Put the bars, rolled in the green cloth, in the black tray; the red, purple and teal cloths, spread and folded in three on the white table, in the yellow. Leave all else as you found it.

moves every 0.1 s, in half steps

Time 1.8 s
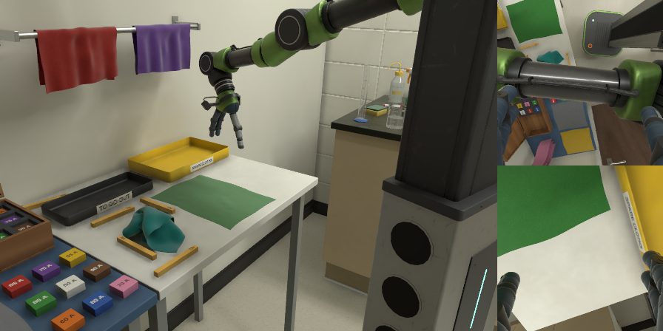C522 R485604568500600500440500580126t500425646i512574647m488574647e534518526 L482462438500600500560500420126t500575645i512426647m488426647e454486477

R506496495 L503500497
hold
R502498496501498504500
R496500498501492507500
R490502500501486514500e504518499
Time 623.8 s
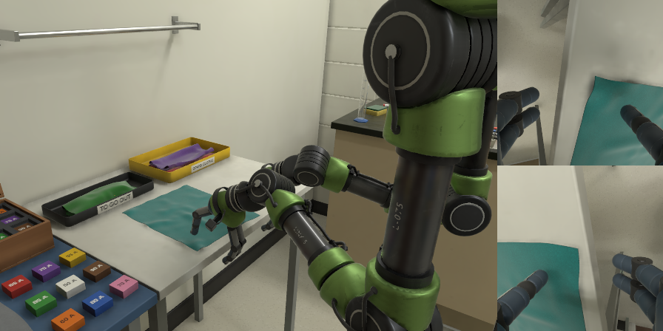C522 R507635496468592523570540440068t500457645i512542646m488542646e621607458 L481636461467592523420460545086t500553646i512449647m488449646e552607366

R503532497506500511500 L503532497508500509500
R503528497506500511500 L502528499508500509500
R503522497506500508500 L502522499506500508500
R502514499505500506500 L502516499
R502508499 L503508500503500503500
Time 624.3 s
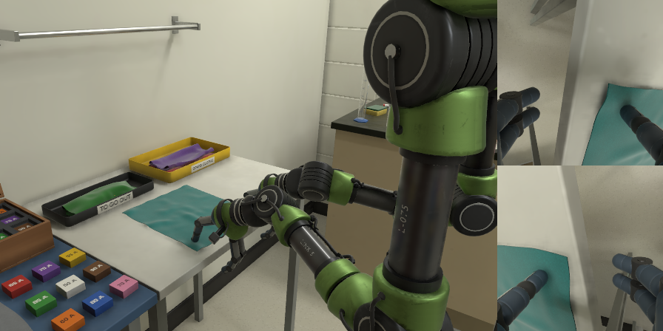C522 R507640496462588527567546442069t500456645i512542646m488542646e625607457 L480641461462589527423454543085t500552645i512449647m488449646e554607362

hold
Rt500501500
hold
hold
R503502500501500502500t500503500i500498500m500498500 L503502497501500502500t500497500i500502500m500502500
R504502499503500503500t500508500i500494500m500494500 L505500496503500503500t500491500i500507500m500507500
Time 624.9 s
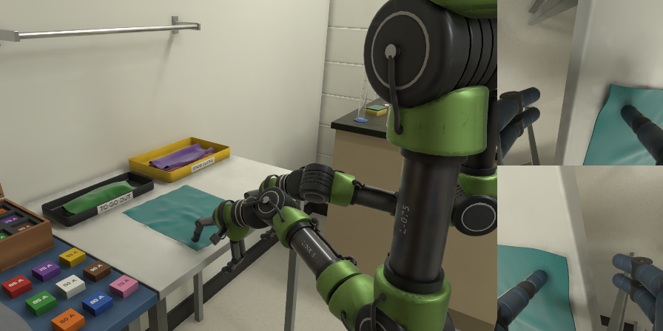C522 R508640496461588528566548442068t500456645i512541646m488542646e626606457 L481641461461588527423452543085t500553645i512450647m488450646e554607362

R506502498503500503500t500503500i500498500m500498500 L506500495504500505500t500495500i500504500m500505500
R505502496503500503500t500512499i500492500m500492500 L505500493t500494500i500504500m500504500
R505502496504500505500t500500501i500498500m500498500 L505502493504500505500t500484499i500512499m500512499
R506502498504500505500t500509500i500494500m500494500 L505500493504500505500t500494500i500504500m500504500
R507502496504500505500t500501500i500500501m500499500 L506500495502500506500i500502500m500503500
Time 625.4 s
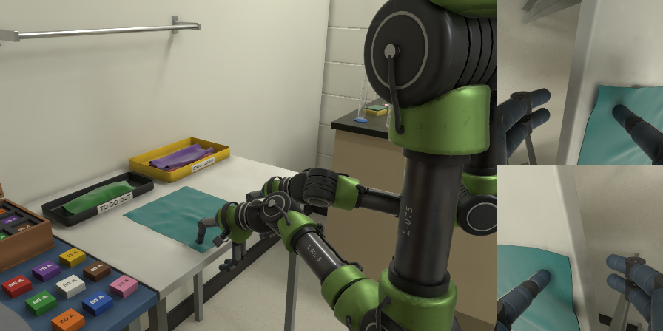C522 R508640496457585530564552444057t500461646i512535646m488535646e628606457 L482641460457585530425448541066t500544645i512460646m488460646e556607359

R506502498502500506500t500509499i500494500m500494500 L506502495501500504500t500492500i500505500m500505500
R506502498t500501500i500499500m500499500 L505502496504500505500t500496500i500501500m500501500
R505502496504500505500t500509499i500494499m500494499 L506500495504500505500t500494500i500504500m500504500
R505502496504500505500t500502500i500499500m500499500 L506502495504500505500t500499500i500501500m500500501
R506500495504500505500t500509499i500493499m500494499 L506500495504500505500t500491500i500506500m500506500
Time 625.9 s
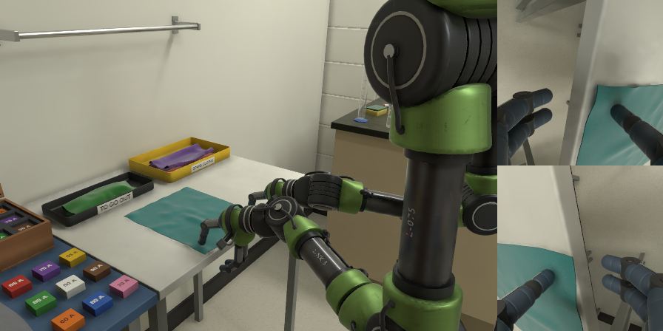C522 R509640495454583532562556446049t500464645i512531646m488531646e631606457 L483641460454583532427444540061t500541645i512463646m488463647e556606356

R507500496504500505500t500500501i500500501m500501500 L506500495504500505500t500496500i500503500m500502500
R506500498504500505500t500509499i500494499m500494499 L506498495504500505500t500495500i500504500m500504500
R506500498504500505500t500502501i500500501m500500501 L505498493502500506500t500495500i500503500m500503500
R506500498502500506500t500505499i500496499m500497500 L506498495502500506500t500487498i500509499m500509499
R506500498502500506500t500514497i500490498m500491499 L506498495504500505500t500495500i500503500m500503500
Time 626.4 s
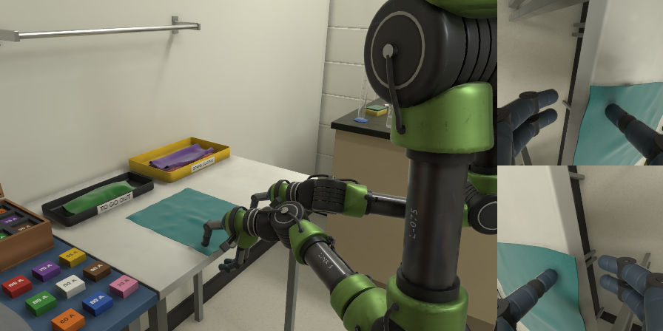C522 R510640495450580535560560447042t500468645i512526646m488527646e634605457 L483640459450580534430440539046t500534645i512470646m488470646e557606354

R506500498504500505500t500505500i500498500m500498500 L506498495504500505500t500495500i500503500m500504500
R505500496504500505500t500500501i500501501m500501501 L506500495504500505500t500495500i500503500m500503500
R505502496504500505500t500504500i500498500m500498500 L506498495504500505500t500487497i500509498m500509498
R505500496504500505500t500502501i500501501m500500501 L506498495504500505500t500496500i500503500m500502500
R505498496504500505500t500505499i500497499m500497499 L506498495504500505500t500500501i500500501
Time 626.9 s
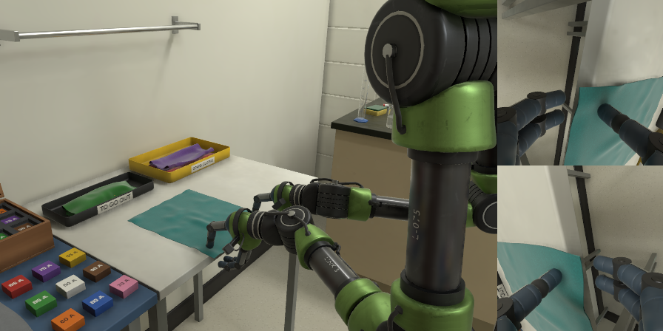C522 R511640494447577537558564449034t500472646i512523646m488523646e636605457 L485640458448577537432436537034t500528644i512476645m488476645e558605351

R506500498504500505500t500514496i500491498m500491498 L505498496504500505500t500494499i500504500m500504500
R506500498502500506500t500505500i500498500m500497500 L505498496504500505500t500498501i500502501m500502501
R506500498502500506500t500500501i500500501 L506496495502500506500t500496500i500503500m500503500
R507500496504500505500t500503500i500499500m500499500 L506498495504500505500t500497501i500503501m500503501
R506500498504500505500t500502501i500500501m500500501 L506496495505500506500t500496500i500503500
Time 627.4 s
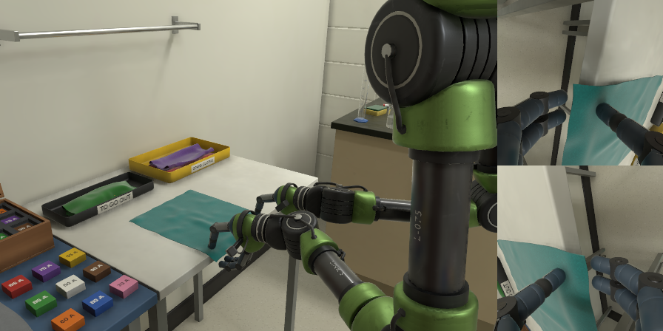C522 R512639494444573539555568451025t500477645i512519646m488519646e638604457 L486639457445574539435433535029t500525645i512479647m488479646e558605349

R503498497504500505500t500505499i500497500m500497500 L505496496505500506500t500495500i500505500m500504500
R503496497504502505500t500514495i500491497m500490497 L505494496t500495500i500505500m500505500
R502494499t500505500i500496500m500496500 L500494497504500505500t500491500i500505500m500505500
R501492502503500503500t500503501i500497501m500497501 L499490498t500495500i500505500m500505500
R501490502t500494502i500500502m500499502 L499488498t500495500i500505500m500505500
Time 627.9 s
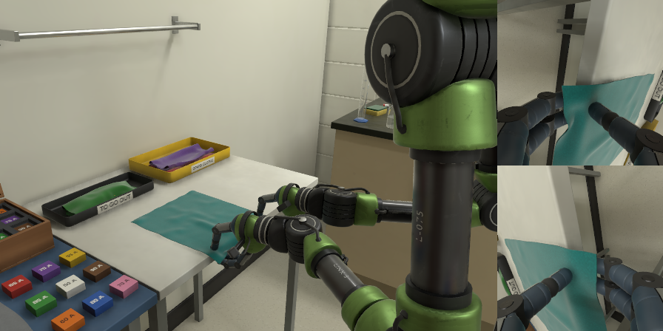C522 R512638494442571541553570452014t500483645i512514646m488514646e639604457 L486638457442571541437430533014t500517646i512486647m488485647e559605347

R500488503i500497501m500497501 L500486500t500495500i500505500m500505500
R500486503i500495500m500495500 L500486500t500495500i500505500m500505500
R500488500i500495500m500495500 Lt500495500i500505500m500505500
Ri500495500m500495500 Lt500494500i500505500m500505500
Ri500495500m500495500 Lt500495500i500505500m500505500
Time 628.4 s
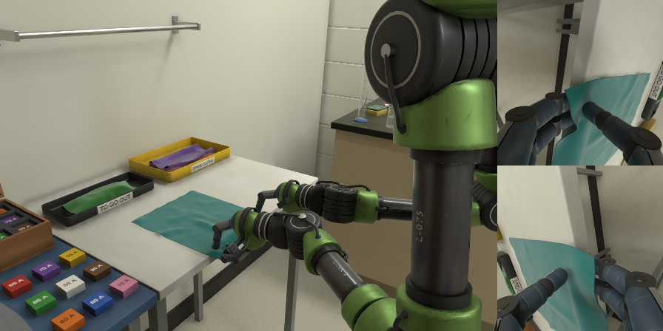C522 R512636494442571541553571453013t500478645i512508647m488508647e639604457 L486636457442571541437430533001t500510646i512492647m488492647e559605347

Ri500495500m500495500 Lt500495500i500506500m500506500
Ri500495500m500495500 Lt500494500i500506500m500506500
Ri500495500m500495500 Lt500494500i500506500m500506500
Rt500503499i500497499m500497499 Lt500496499i500503499m500503499
Rt500516494i500489494m500489494 Lt500484492i500514494m500514494
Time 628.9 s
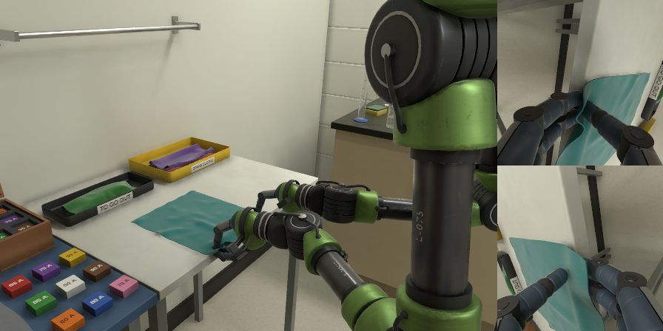C522 R512636494442571541553571453005t500479645i512502646m488502646e639604457 L486636457442571541437430533000t500508647i512495648m488494648e559605347

Rt500503500i500498500m500498500 Lt500472483i500523487m500523487
Rt500502501 Lt500466477i500528483m500528483
Rt500500501i500499500m500499500 Lm500527484
R501500502t500515494i500489494m500489494 Lt500471482i500524487m500524487
Rt500526487i500480488m500480488 Lt500475485i500520489m500520489
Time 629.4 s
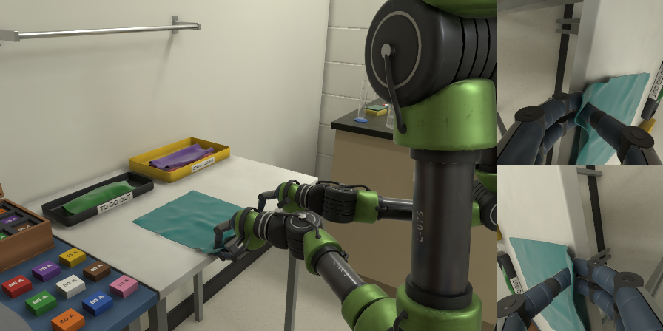C522 R512636494442571541553571453000t500487644i512498645m488497645e639604457 L486636457442571541437430533000t500505646i512498647m488497647e559605347

Rt500526485i500480487m500480487 Lt500479488i500517491m500517491
Lt500478488m500518491
Ri500481488 Lt500477487i500518490
Rm500481488 Li500519490m500519490
Lt500476486m500520490
Lt500475485i500520489m500520489
Lm500521489
L502500499t500474484i500521488m500521488
R506498498 L505498496t500473484i500522488m500522488
R512498493 L511498491t500472483i500522487
R518496488 L517496486t500472482i500523487m500523487
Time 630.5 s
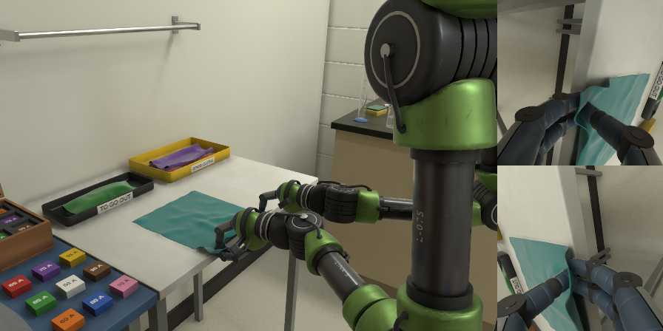C522 R513636494442571541553571453000t500488643i512497644m488497644e640604457 L487636456442571541437430533000t500506646i512498647m488497647e559604347

R524494483 L524494483t500471481i500523486
R529494482 L529492479i500524486m500524486
R532492479 L532492476t500470480
R533494478 L534494475i500525485m500525485
R532494476 L532494476t500469479m500526485
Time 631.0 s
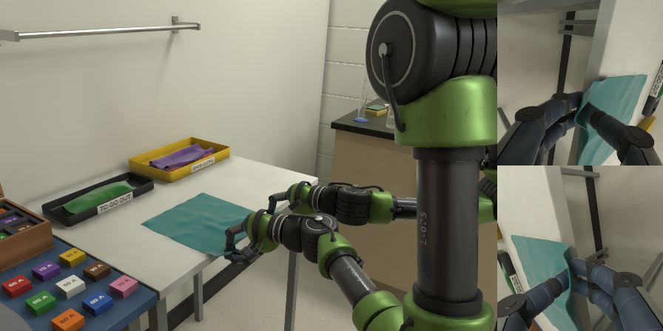C522 R519635489442571541553571453000t500488643i512497644m488497644e646602459 L493634451442571541437430533000t500505646i512498647m488497647e559603340

R530494480 L531496477
R524494483 L526494481
R518496488 L520496486
R511498491 L512498490
L506498495
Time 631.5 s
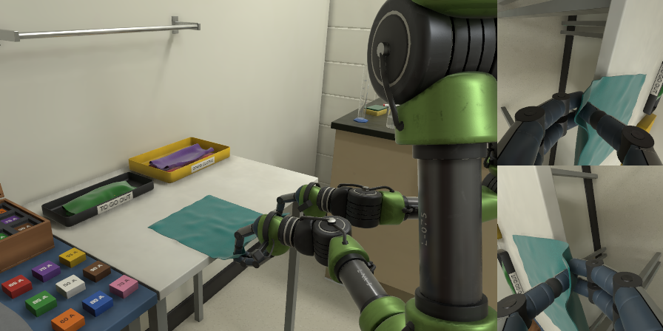C522 R523634486442570541553571453000t500488643i512497644m488497644e650600462 L498634448442571541437430533000t500505646i512498647m488497647e558601335

hold
R503500500
hold
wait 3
R497492503496502495500 L496492501496500495500
R492484506492502491500 L491484505494500492500
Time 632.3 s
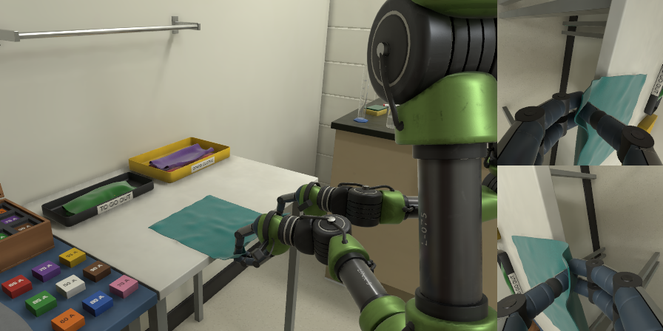C522 R523633486443572540553569452000t500488643i512497644m488497644e651600462 L497633448443572540436431534000t500505646i512498647m488497647e558601335

R485470513489502483500 L482470512487500485500
R478462518485500479500 L476462517485500479500
R471456521481500474500 L469458523481500474500
R468460524479500471500 L466460525479500471500
R468468524479500471500 L465468526479500471500
